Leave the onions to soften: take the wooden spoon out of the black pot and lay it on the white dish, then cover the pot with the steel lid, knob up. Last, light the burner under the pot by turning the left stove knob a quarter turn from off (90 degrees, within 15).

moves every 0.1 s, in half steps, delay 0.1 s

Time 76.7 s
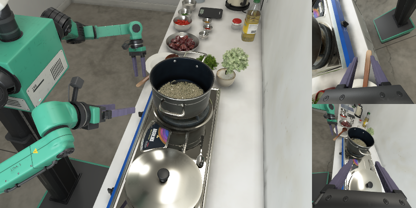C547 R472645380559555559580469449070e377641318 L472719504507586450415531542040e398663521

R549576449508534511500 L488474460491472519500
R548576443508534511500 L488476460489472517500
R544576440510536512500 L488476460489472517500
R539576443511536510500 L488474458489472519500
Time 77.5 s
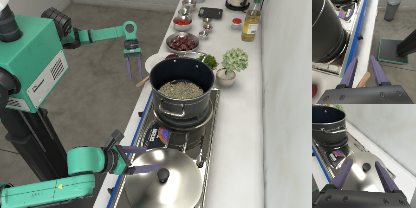C547 R491680358573559535548493412070e377650321 L468708486508580441400508497040e392667517

R505558481510522502500 L494484475492482511500
R502536490506514499500 L494490485495490507500
R499514496
R498502500500502500500
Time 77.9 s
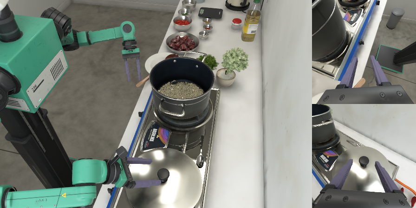C547 R492691354577557529535500406070e375654323 L467706481509578439401500485040e391669515

R498498500 L498498502
hold
hold
hold
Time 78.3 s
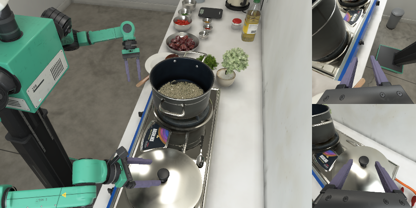C547 R492691354577557528535500406070e375654323 L467705482509578438401500485040e391669515

R496496499
hold
hold
hold
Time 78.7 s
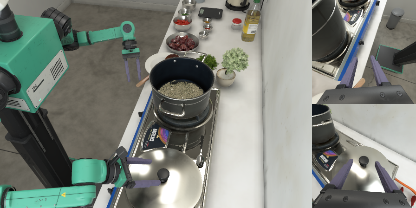C547 R492691354577557528535500406070e375654323 L467705482509578438401500485040e391669515

R510510504
R523524508
R534532514
R536538516
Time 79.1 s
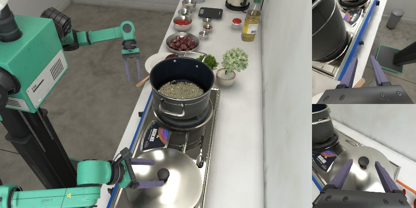C547 R497696356577557529535500406070e380659326 L467705482509578438401500485040e391669515

R532534513
R525524508
R512512504
hold
